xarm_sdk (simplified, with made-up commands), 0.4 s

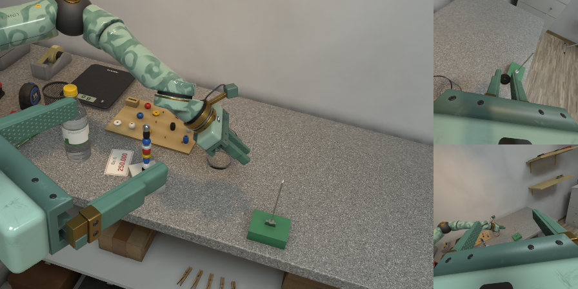R 373 -216 1447, 80 60 -7, 60 -80 -3, 110. L 663 141 1083, 73 -21 -65, -27 -96 1, 21. Base. Camera 375 -514 1699, 25 73 -64, 97 -23 11
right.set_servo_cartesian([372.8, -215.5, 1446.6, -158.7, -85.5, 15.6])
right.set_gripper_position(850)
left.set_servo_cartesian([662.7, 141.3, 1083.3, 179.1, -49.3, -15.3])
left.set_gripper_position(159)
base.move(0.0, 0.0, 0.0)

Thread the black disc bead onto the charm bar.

right.set_servo_cartesian([373.2, -215.6, 1446.9, -158.3, -85.5, 15.3])
left.set_servo_cartesian([684.0, 77.3, 1101.1, 179.5, -49.4, -11.7])
left.set_gripper_position(113)
base.move(0.0, 0.2, 0.0)
